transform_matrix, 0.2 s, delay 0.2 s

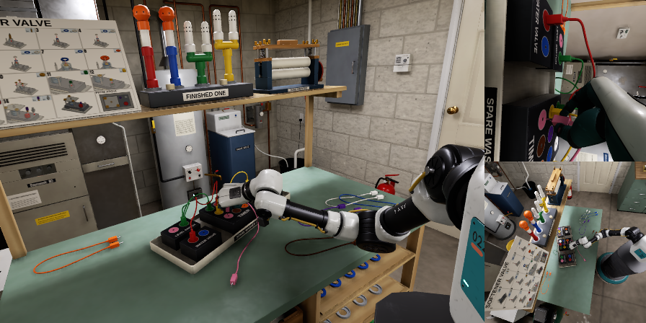R 543 -508 93, 31 -67 -68, 94 33 11, 1, tips 15 36 124, 16 60 126, 7 45 63, -11 43 56, -22 42 51. Base. Camera 284 299 547, 23 -92 -32, -97 -22 -6
matrix: -0.144 0.938 0.314 0.543 0.670 0.326 -0.667 -0.508 -0.728 0.114 -0.676 0.093; gripper: 0.001; thumb: 0.015 0.036 0.124; index: 0.016 0.060 0.126; middle: 0.007 0.045 0.063; ring: -0.011 0.043 0.056; little: -0.022 0.042 0.051
base: 0.000 0.000 0.000

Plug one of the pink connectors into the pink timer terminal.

gripper: 0.000; thumb: 0.016 0.043 0.123; index: 0.017 0.053 0.124; middle: 0.007 0.045 0.065; ring: -0.011 0.042 0.057; little: -0.022 0.041 0.052
